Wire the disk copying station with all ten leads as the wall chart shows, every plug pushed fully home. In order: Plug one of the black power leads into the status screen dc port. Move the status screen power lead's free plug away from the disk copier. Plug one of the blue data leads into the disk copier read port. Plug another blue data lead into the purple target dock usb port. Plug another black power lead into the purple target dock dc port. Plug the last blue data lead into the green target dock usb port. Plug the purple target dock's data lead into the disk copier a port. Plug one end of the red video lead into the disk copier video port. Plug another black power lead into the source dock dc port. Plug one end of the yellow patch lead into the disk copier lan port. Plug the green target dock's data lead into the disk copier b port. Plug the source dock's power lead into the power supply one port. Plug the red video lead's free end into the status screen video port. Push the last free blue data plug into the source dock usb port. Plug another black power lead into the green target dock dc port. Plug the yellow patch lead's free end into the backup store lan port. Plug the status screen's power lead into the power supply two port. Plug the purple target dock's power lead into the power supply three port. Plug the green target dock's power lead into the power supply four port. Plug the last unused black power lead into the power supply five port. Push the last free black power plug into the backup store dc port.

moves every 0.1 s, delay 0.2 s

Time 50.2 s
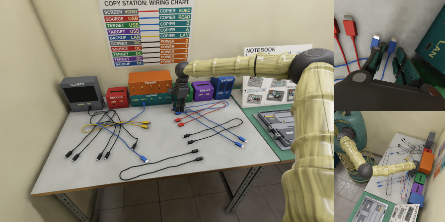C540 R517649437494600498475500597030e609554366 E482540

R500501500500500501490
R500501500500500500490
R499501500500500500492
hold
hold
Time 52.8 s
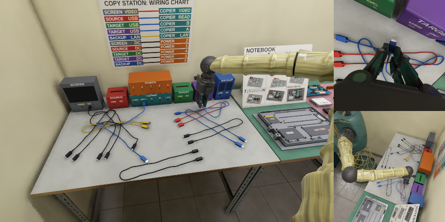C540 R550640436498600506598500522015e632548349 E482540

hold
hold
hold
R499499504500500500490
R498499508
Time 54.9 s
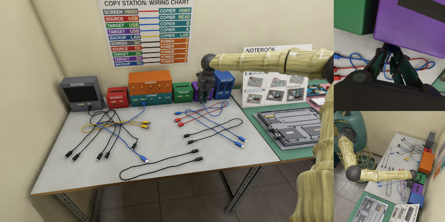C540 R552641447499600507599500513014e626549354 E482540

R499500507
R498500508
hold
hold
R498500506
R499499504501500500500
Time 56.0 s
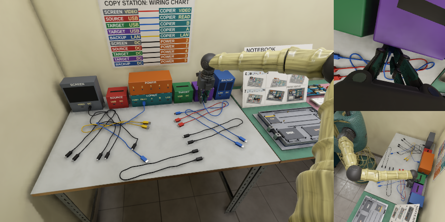C540 R552641448500600506599500513021e625548354 E482540

R500498498
R499494497
R500488495
R500479490
R500472485500499500500e513493488
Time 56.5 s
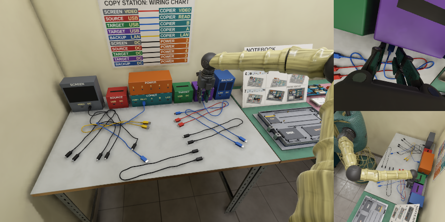C540 R552639447499600506599500514028e626548354 E482540

R499470480500495500500
R497474476500490500524
R492483474500485500500
R489492473500480500500
R485497471499474500500e510504492
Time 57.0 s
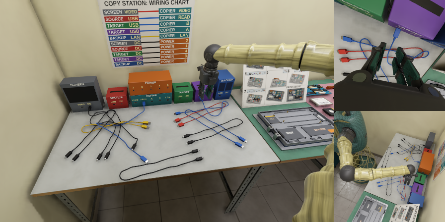C540 R552626437499600507597500524034e632544348 E482540

R482499467499469500500e509507494
R479499461499463500500
R477499456500458500500
R475499453500456500500e507503494
R475499452499455500500e506505496
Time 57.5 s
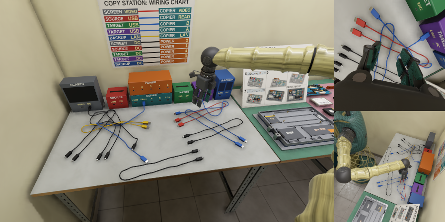C540 R543625419495600505569500573052e637545343 E482540

R476500454499457500500
R477500458499460500500
R480499463499465500500
R483499469499470500500e499501502
R487500475499476500500
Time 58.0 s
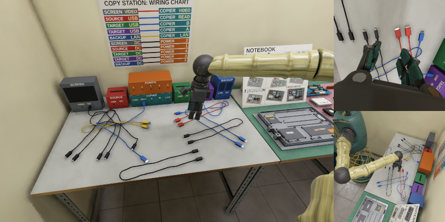C540 R530624396494600501497499600052e640546341 E482540

R490501481499482501500
R492500487499488501500
R495499492499493500500
hold
R499500499500499500500
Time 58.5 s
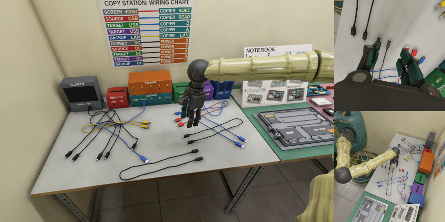C540 R525624385493600498463500593052e639546342 E482540

hold
hold
R501505500500500500474
R503513501500501500500
R505524502
R507533503500502500500e503514502
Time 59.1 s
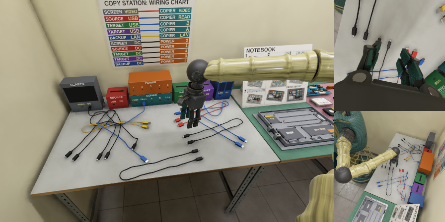C540 R525625384494600497461500592052e639546342 E482540

R507536503500502500500e502517503
R506534502
R503528501500501500500
R501521500
R500513500
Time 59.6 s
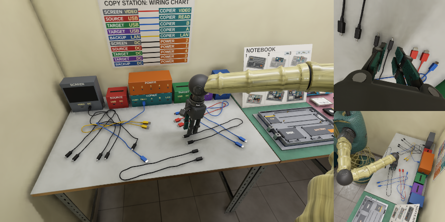C540 R528642386493600497463500593026e639552344 E482540

R500508499
hold
hold
hold
R499501500500500500490
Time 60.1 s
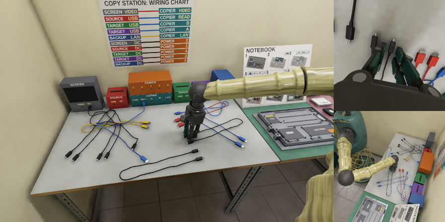C540 R528648386494600497464500593026e638553345 E482540

R499501500500500500490
R499501500500500500490
R500500500500500501493
hold
hold
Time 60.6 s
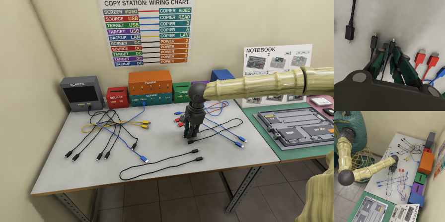C540 R528648386494600498464500593013e638553345 E482540

R499497500
R499491500
R501481501500501500500
R503472503500504500500e505495493
R506471508500509500500e505497493
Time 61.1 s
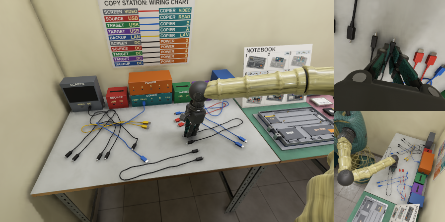C540 R528646386493600497464500593011e639553344 E482540

R509479513500514500500
R513488520500520500500
R518495526500526499500
R522499532500532499500
R526500537500538500500e505504496
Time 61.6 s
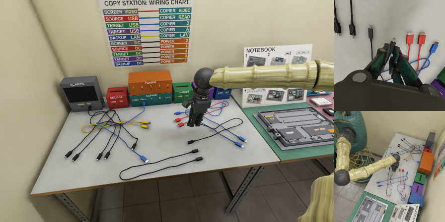C540 R534635393492600499489500599011e642551340 E482540

R530500542500542500500e504505497
R532500545500545500500e501502499
R531500545500546500500e499500501
R530499543501544499500e496498504
R527501539501540499500e495498505
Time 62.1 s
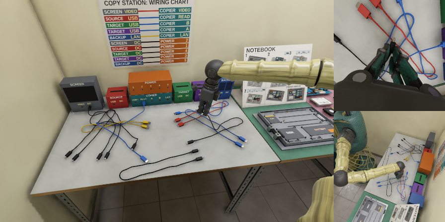C540 R549635415494600503560501580011e644552339 E482540

R523505534501534499500e493499507
R519509528501528499500
R515511522501522500500
R510510515501516500500
R506508509500510500500
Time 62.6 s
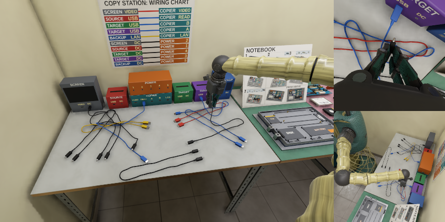C540 R562638433498600506596500528011e641552342 E482540

R503505505500506499500
hold
hold
hold
hold
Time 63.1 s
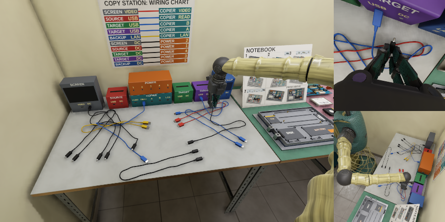C540 R565641437499600506599500514011e639552344 E482540

R499500503500500500494
R499499507500500500494
R498499514500500500494
R497499518
R497499517e490501509
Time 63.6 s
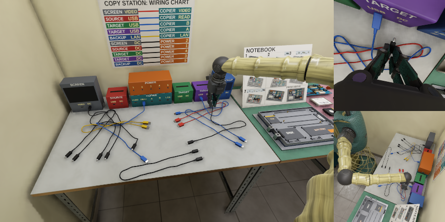C540 R565641440499600506599500514011e638552345 E482540

R497499513501500500500e492503508
R498499510
R498499509
R499499506501501500500
R499499504
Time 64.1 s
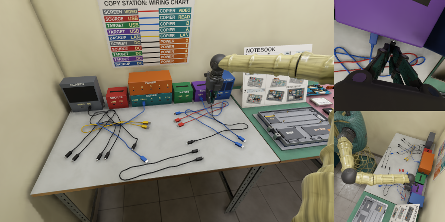C540 R563641447499600507599500514010e633552349 E482540

R498499504501500500500
hold
hold
hold
R499499503
R498499504
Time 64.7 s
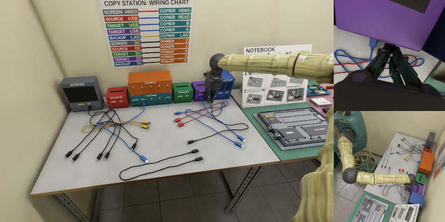C540 R563641449499600507599500513010e631551351 E482540

R498500506502500500500
R498500507
R498500507
R498500508
R498500508
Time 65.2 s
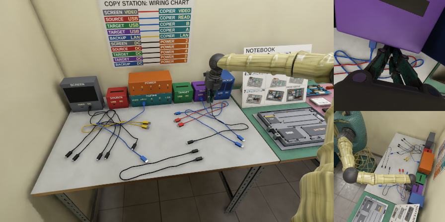C540 R563642450499600507599500513010e631551352 E482540

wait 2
R498500506
R498500504502500500500
R498499502501500500500
R499499500500500500513
R500499499
